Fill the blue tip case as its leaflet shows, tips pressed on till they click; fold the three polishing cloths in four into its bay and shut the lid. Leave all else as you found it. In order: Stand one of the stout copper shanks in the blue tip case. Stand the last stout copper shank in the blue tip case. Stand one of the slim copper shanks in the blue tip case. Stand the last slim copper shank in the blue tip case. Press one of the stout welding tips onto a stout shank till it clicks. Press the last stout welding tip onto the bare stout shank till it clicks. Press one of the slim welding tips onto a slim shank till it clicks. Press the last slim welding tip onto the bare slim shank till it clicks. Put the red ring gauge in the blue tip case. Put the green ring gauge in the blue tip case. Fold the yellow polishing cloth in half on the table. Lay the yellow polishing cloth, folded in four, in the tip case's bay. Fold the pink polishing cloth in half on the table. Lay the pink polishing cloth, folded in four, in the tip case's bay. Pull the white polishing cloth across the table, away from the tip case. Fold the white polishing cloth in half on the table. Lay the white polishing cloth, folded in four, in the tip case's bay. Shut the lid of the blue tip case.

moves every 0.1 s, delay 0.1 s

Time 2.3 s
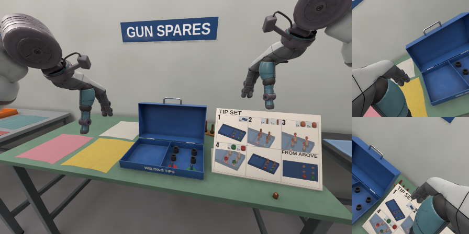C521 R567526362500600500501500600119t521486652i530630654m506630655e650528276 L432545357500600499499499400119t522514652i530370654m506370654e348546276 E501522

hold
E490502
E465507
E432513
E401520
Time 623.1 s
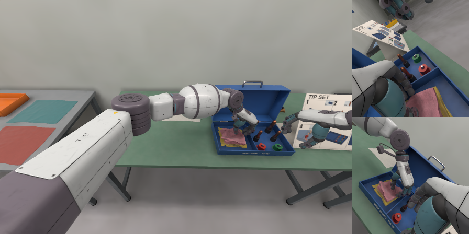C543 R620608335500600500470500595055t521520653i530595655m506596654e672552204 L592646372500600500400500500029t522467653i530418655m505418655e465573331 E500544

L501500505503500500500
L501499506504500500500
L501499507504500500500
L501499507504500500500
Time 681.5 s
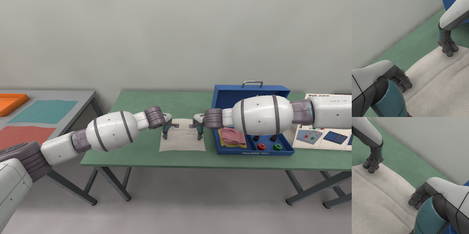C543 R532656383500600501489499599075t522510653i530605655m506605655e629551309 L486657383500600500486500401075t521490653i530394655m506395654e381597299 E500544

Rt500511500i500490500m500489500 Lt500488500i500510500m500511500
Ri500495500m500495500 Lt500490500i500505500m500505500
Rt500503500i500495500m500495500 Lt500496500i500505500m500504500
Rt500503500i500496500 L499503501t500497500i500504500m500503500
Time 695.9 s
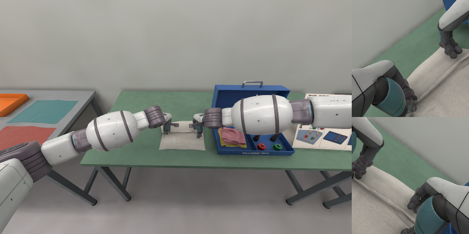C543 R532656383499600500489500599048t522523654i529592655m505592655e629551310 L486657383500600499486499401000t521453654i530438655m506440654e381597299 E500544

R501503500t500494500i500504500m500505500
R500502500m500506500
Rt500494500
Rm501503500
hold
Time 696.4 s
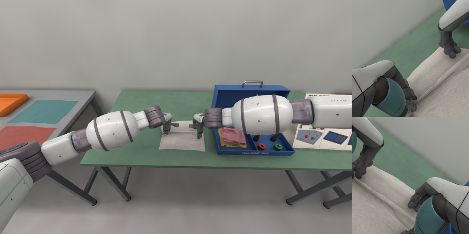C543 R532656383499600500489500599058t521518654i529596655m505598655e629551309 L486657383500600499486499401000t521453654i530438655m506440654e381597299 E500544

hold
Rt500500499
Rt500503500i500498500m500499500
Rt500508500i500496500m500498500
Rt500512499i500493499m500496499
Rt500511499m500496499
Rt500506499
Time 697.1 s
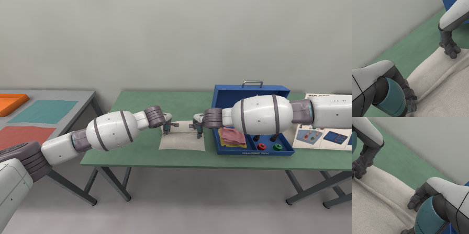C543 R532656382499600500489500599051t522523653i529592654m506597654e629551310 L486657383500600499486499401000t521453654i530438655m506440654e381597299 E500544

R500503501t500492501i500506501m500501501
Rt500489501
R500501500t500487501 L500501501500500500500
R500501500t500490500i500503500
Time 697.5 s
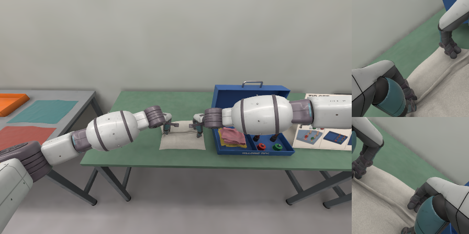C543 R532656383499600500489500599050t522524653i529594655m506595654e629551310 L486657383500600499486499401000t521453654i530438655m506440654e381597299 E500544

hold
Rt500497500i501502500m499501500
Rt500502500i501500500
Rt500504500
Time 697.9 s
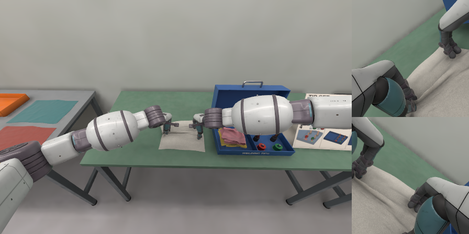C543 R532656382499600501489499599061t521515653i530597655m506596654e629551309 L486657383500600499486499401000t521453654i530438655m506440654e382597299 E500544

Rt500505500
Rt500504500
R500502500t500504500i499500500
hold
R500503500
Rm501500500 L500501500
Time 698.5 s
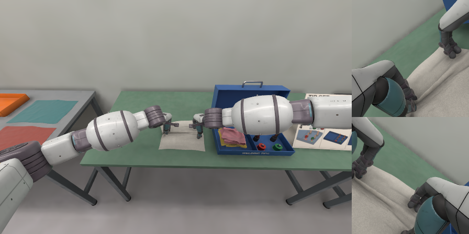C543 R532656383499600500489500599056t522520653i529596655m505597654e629551309 L486657383500600499486499401000t521453654i530438655m506440654e381597299 E500544

R500504500
hold
Rt500501500
Ri501499500
hold
R501503500
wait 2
Rt499500500
R500504500m499500500
hold
Ri499500500
R501503500
hold
Rt500499501
R500504500m500500501
hold
R501504500
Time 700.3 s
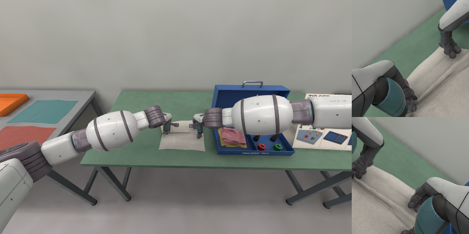C543 R532656383499600500489500599055t521520654i529596654m505596655e629551309 L486657383500600499486499401000t521453654i530438655m506440654e382597299 E500544

R501504500m501500500
hold
R500503500
hold
Rt500498499
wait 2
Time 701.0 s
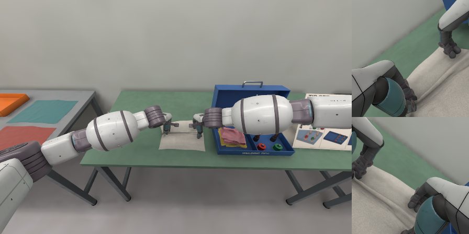C543 R532656383499600500489500599056t521520653i529596654m506596655e629551309 L486657383500600499486499401000t521453654i530438655m506440654e381597299 E500544

R500503500m500501500
R500504500i501500500
Rm499501500
Ri501501500
Rm499501500
Rt500500501
R501503500m500501500
hold
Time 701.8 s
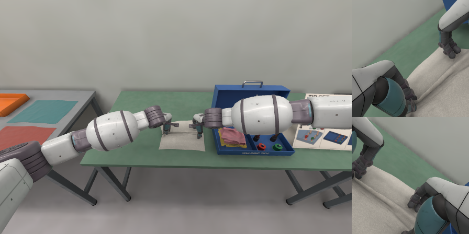C543 R532656383499600500489500599057t521519653i530596654m505596654e629552309 L486657383500600499486499401000t521453654i530438655m506440654e381597299 E500544

hold
Rt500501500
Rm500499500
hold
R500504500
hold
R500503500
Ri499500500
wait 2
R500504500
